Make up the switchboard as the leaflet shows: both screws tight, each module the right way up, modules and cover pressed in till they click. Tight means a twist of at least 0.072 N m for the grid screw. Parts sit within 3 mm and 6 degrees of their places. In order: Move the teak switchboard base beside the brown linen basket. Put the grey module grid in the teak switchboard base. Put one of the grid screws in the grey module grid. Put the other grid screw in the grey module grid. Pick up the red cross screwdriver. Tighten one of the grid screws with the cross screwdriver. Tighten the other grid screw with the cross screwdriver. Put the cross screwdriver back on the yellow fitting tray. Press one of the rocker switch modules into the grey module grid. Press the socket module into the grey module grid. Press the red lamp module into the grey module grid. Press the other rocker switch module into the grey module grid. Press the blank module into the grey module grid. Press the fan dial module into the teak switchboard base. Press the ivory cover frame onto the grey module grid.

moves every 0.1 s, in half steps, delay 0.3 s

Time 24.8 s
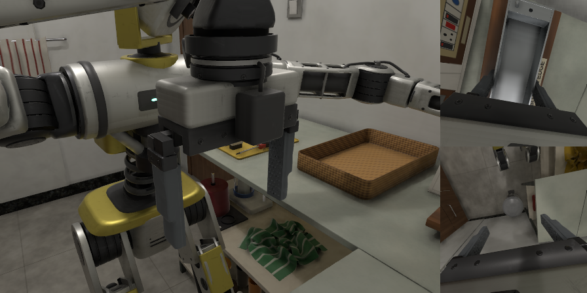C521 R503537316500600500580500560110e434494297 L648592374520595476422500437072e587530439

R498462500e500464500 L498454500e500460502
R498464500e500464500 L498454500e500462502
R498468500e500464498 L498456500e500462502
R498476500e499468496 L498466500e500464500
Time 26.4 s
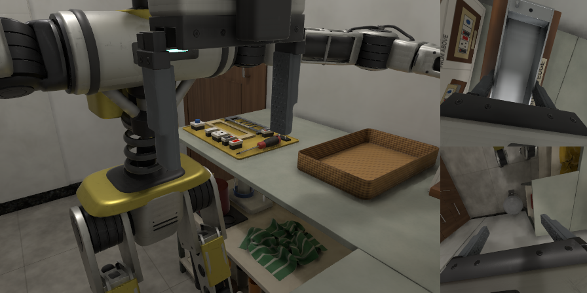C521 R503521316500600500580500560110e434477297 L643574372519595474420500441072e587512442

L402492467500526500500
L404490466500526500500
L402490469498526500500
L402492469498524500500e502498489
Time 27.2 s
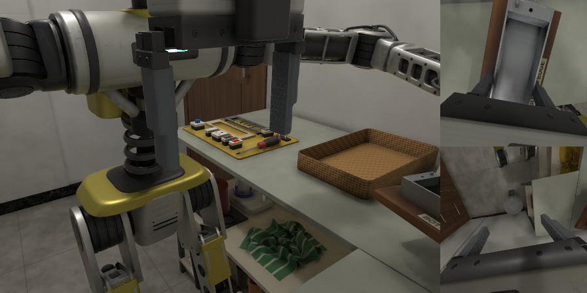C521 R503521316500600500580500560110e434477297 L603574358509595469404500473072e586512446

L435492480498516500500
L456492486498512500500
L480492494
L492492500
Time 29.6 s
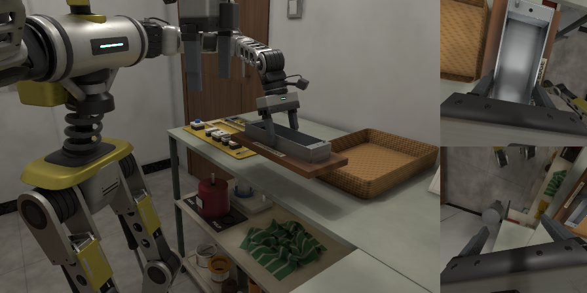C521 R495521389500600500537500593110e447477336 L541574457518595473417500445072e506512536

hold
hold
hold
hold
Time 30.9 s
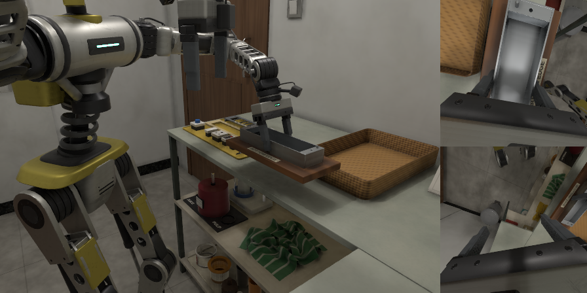C521 R495521391500600500535500594110e447478338 L540581459518595473417500444072e501515538

L510530508
L507518505
L501510503
L499504502
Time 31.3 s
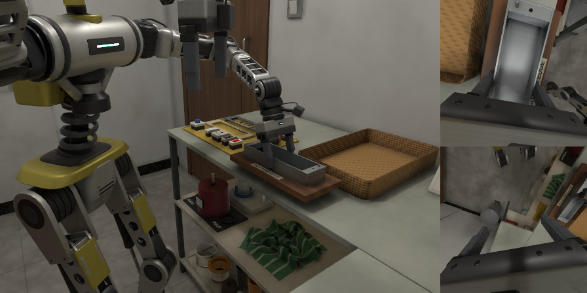C521 R495521391500600500535500594110e447478338 L543594461518595473417500444072e501520536

L497502501
hold
L497496501
L497494501500500500500
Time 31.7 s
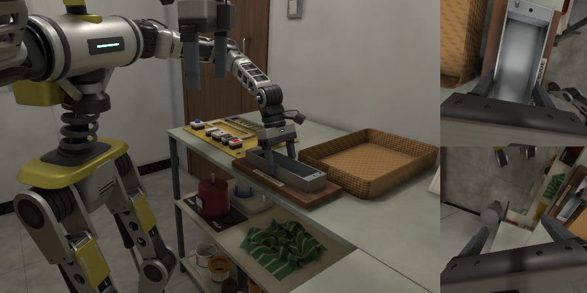C521 R495521391500600500535500594110e447478338 L544599461518595473417500444072e501522535

hold
R497502501502502501460 L500502500500500500512
R495510509509510505460
R495522519515522510460 L497504503
R494536532525536518476
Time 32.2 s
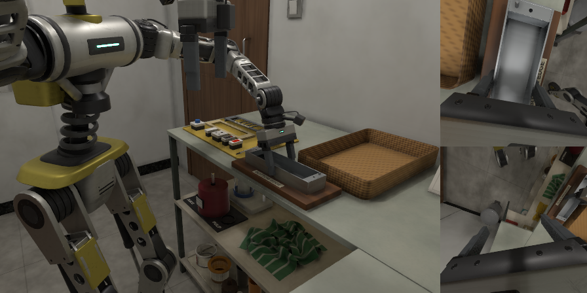C521 R494521391500600500535500594110e447478338 L544599461518595473417500444077e501522535

R490544541534546524500 L497500501
R490544543539554528500 L497482501
R492538544540558530500 L500462500
R495534547537558532500e489542479 L499448502
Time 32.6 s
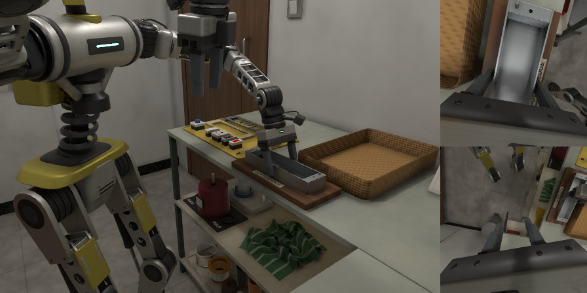C521 R493527396491598515554492584046e448481337 L544599461518595473417500444084e502522535

R497532546537558532500e486538480 L498444510502500501500e497470514
R500528545536558533500 L494456543504500501500
R503522542534558535500 L490474576505500504500
R506518541534556535500 L488486598507500505500
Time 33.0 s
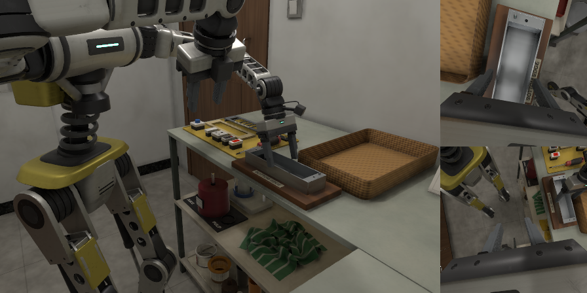C521 R491535406484586548586489550046e447491333 L543591461518595473417500444084e501520537

R507516537533556536500 L487490605507500505500
R509512531535556537500 L485494606507500505500
R511508526535554537500 L485498606507500505500
R513506522536554540500e469530481 L487498606507500505500
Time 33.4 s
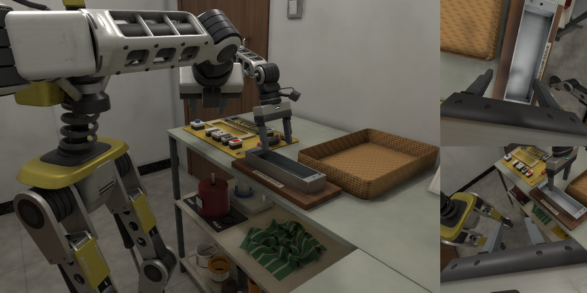C521 R492539414488569571599503513046e443500328 L542586476517596477417501444084e494514546

R514506518536554540500 L487498606507500505500
R515502512539552539500 L487498606507500505500
R513500505539550539500 L487500606507500505500
R511498498541550537500 L485502606507500505500
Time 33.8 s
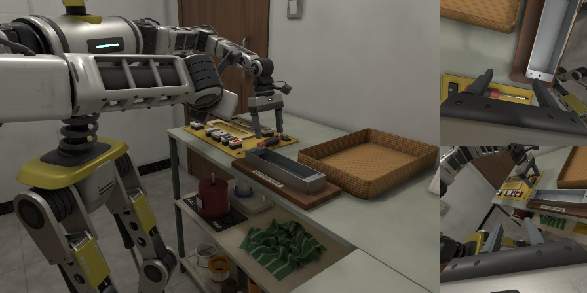C521 R495542421508544589589538474046e438508325 L538585501513598482417501444084e481511557

R509498493543550538500 L484502608507498505500
R508498486545548539500 L487502606507498505500
R504498480546546537500 L487502604507500505500
R499502474543542532500 L487502600507500505500
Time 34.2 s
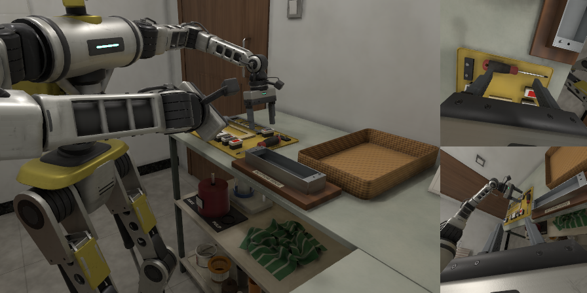C521 R497542422533523592560570461046e430516322 L535585525510599487417500444084e470508563

R494504470542538529500 L487502594507500505500
R490512466540532529500 L488504587507500505500
R482522463537528527500 L488506586506500502500
R477528465531522525500 L488508587506500502500
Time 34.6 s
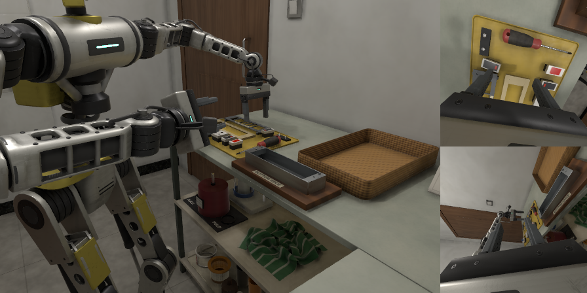C521 R498542418556508583529591472046e418529321 L532585544507599490417500444084e463506566

R479530472523514518500 L487510594507500505500
R484528481513508511500 L487512600507500505500e504508501
R493516491 L488516596507500505500
R499504497502500501500 L488518586507498503500
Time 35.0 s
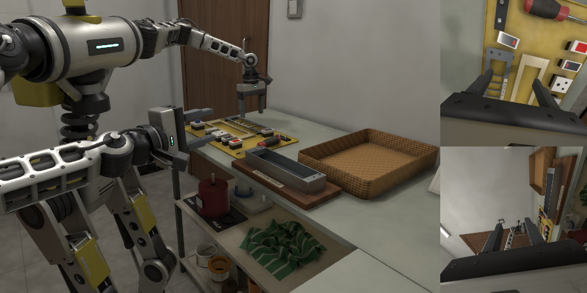C521 R494547409572500569503600496046e401542324 L529586566504600495417500444084e460505566

R500500500 L491518561506500502500
L494516536504500501500
L501510515
L500504504
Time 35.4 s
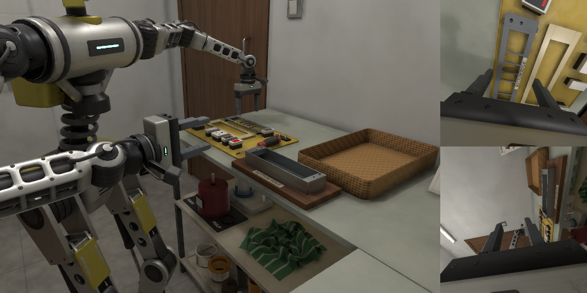C521 R492549407574500568500600500046e395545326 L526590585500600500418500443084e462507566

hold
hold
L501514498500500500497
L501530496
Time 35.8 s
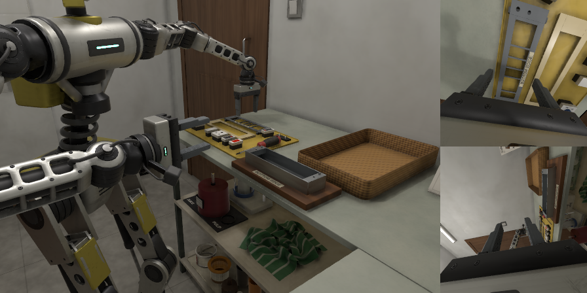C521 R492549407574500568500600500046e395545326 L526592588500600500417500444084e464507565

L502540494
L500542494
L500536496
L500526500
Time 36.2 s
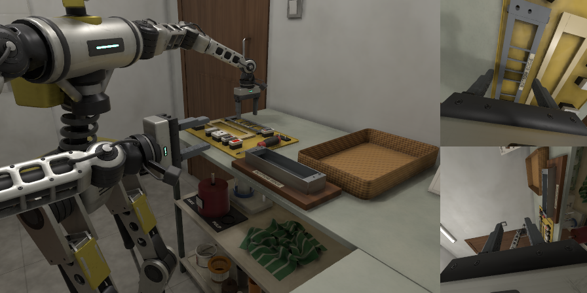C521 R492549407574500568500600500046e395545326 L526596588500600500417500444081e466508565

L500512500498500499500
L500504500
hold
L500500500
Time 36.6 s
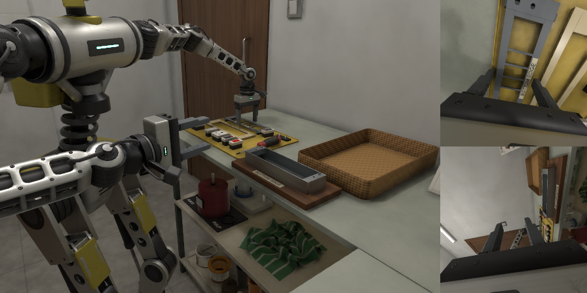C521 R492549408574500568500600500046e395545326 L526603587500600500417500444081e469510563

L500500500500500500460
L500500500500500500460
L500500500500500500460
L500500500500500500490
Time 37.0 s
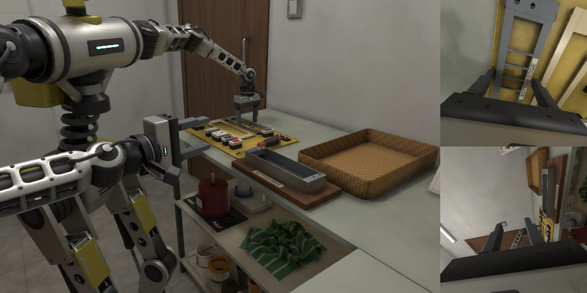C521 R492549407574500568500600500046e395545326 L526603587500600500417500444078e470510563

L500500500500500500490
L500500500500500500490
L500496500
L500480500
L500462496
L503454469
L508454441
L511462416
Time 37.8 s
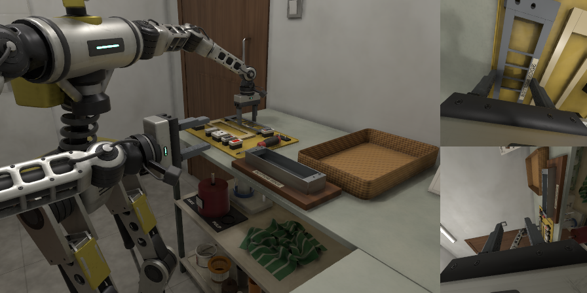C521 R492549408574500568500600500046e395545326 L526602587500600500417500444071e469510564

L512470402
L515478394
L513482394
L513486394
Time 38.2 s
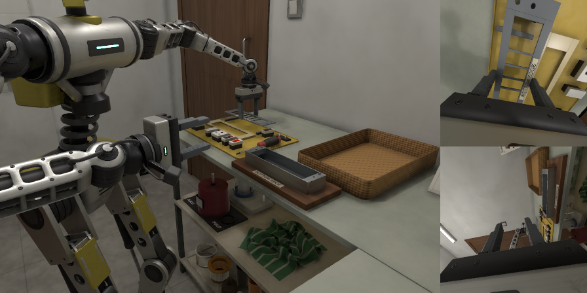C521 R492549408574500568500600500046e395545326 L527593579500600500417500443071e463506566

L513488394
L513490394
L514490392
L514490392e548512480
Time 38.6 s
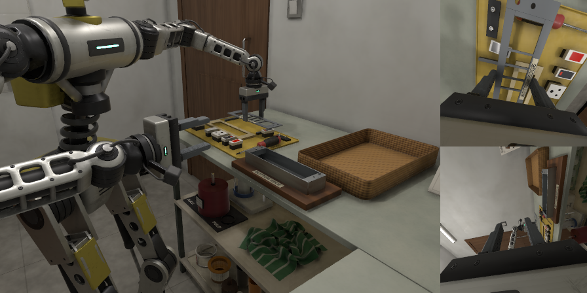C521 R492549408574500568500600500046e395545326 L531588553500600500417500444071e464507565

L513492394e553508473
L513494394e559508469
L513496394e561510464
L515494394
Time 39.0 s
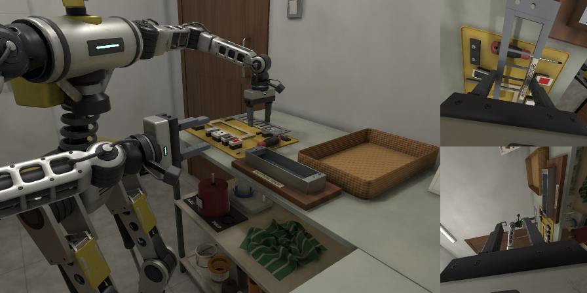C521 R492549408574500568500600500046e395545326 L534586530500600500418500443071e473509562

L515494394
L513496394
L513498394
L513500394
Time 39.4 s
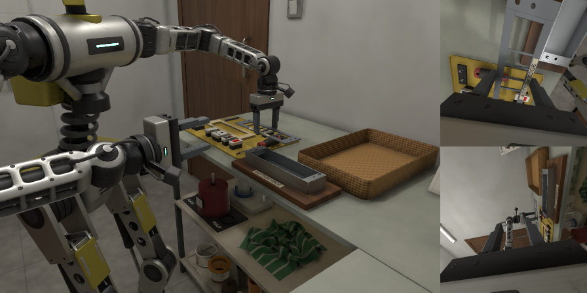C521 R492549408574500568500600500046e395545327 L537584507500600500418500443071e485511554

L513500394
L513502400
L511506410500502500500
L507508432e531502441
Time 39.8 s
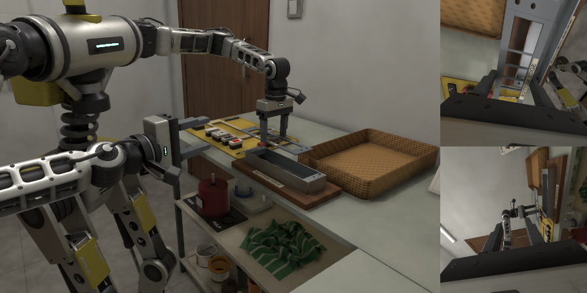C521 R492549408574500568500600500046e395545326 L540584484500600500418500443071e499514541

L504508457
L504504480
hold
hold
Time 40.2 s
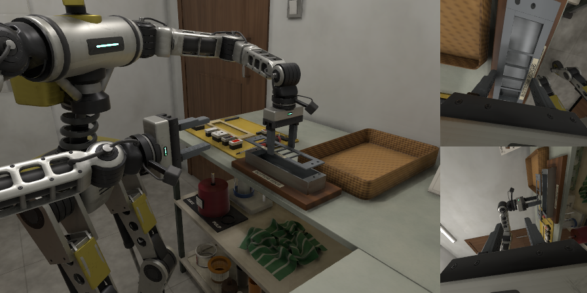C521 R492549407574500568500600500046e395545326 L542585465500600500417500444071e508516526

hold
L501510503
L501520503
L502522501
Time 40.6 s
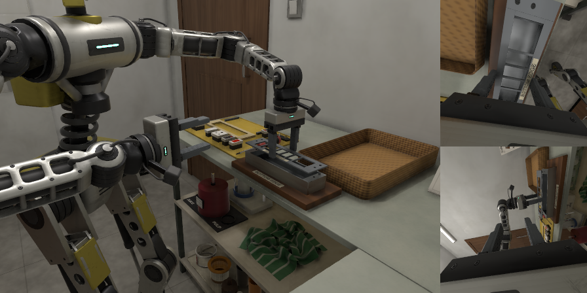C521 R492549408574500568500600500046e395545326 L543586462500600500417500444071e509516524

L500518500
L500518500
L500516500
hold
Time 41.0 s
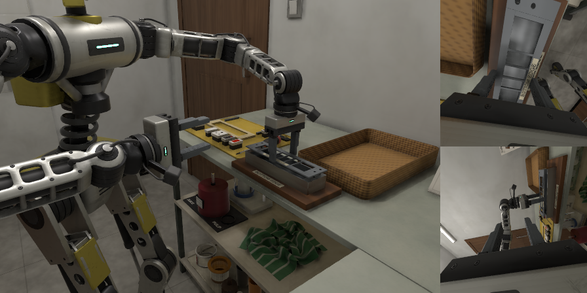C521 R492549407574500568500600500046e395545326 L543590462500600500417500444071e509518524

hold
L499502502
hold
L499502502502500501513
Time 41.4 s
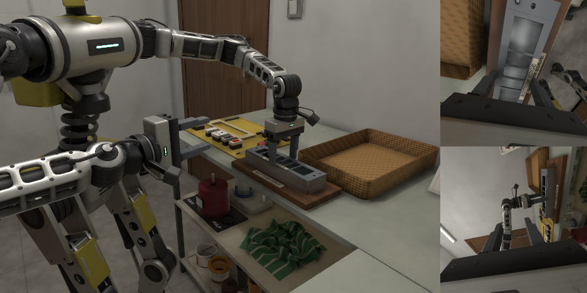C521 R492549407574500568500600500046e395545326 L543592462500600500417500444071e509519523

hold
hold
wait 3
L502496501
L502482505
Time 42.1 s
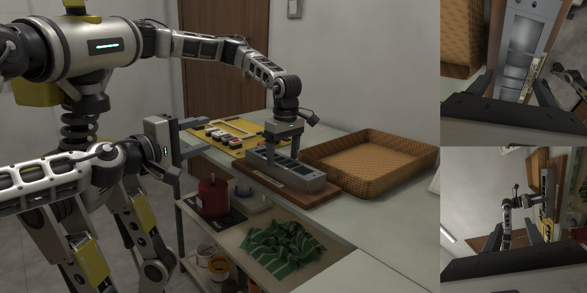C521 R492549408574500568500600500046e395545326 L543592462500600500417500444084e509519523

L502470516
L507468543
L512474575
L513482593
L516488598
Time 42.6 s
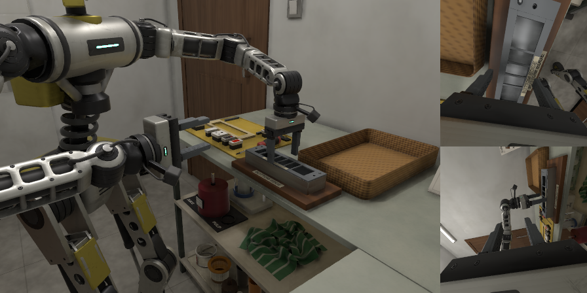C521 R492549407574500568500600500046e395545326 L543589464500600500417500444084e508518525

L515494600
L514496602
L514498602
L517500601
